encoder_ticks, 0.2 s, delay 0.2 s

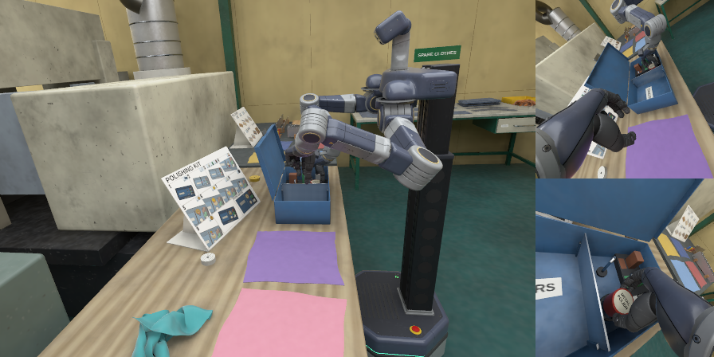R joints -4 88 -115 105 65 -100 156, 357 -21 75, 1 0 -100, 74 -68 1, 46, tips 15 17 124, 24 77 125, 7 77 125, -10 42 56, -22 42 51. L joints 86 76 -60 78 118 -104 -69, 384 412 269, 6 -17 -98, -32 93 -18, 36, tips 15 -21 124, 24 -72 125, 6 -72 126, -10 -40 66, -22 -39 59. Torso joints 600. Base. Camera 332 1308 603, 17 -92 -35, -98 -16 -8
1999,3052,738,3247,2792,905,3828,46,15,17,124,24,77,125,7,77,125,-10,42,56,-22,42,51,3025,2917,1362,2937,3393,859,1262,36,15,-21,124,24,-72,125,6,-72,126,-10,-40,66,-22,-39,59,600,0,0,2048

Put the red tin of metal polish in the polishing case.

1998,3044,731,3245,2781,908,3833,31,16,36,121,23,67,124,6,68,123,-10,42,56,-21,42,51,3025,2917,1362,2937,3393,859,1262,36,15,-21,124,24,-73,125,6,-72,125,-10,-40,66,-22,-39,58,600,0,0,2048
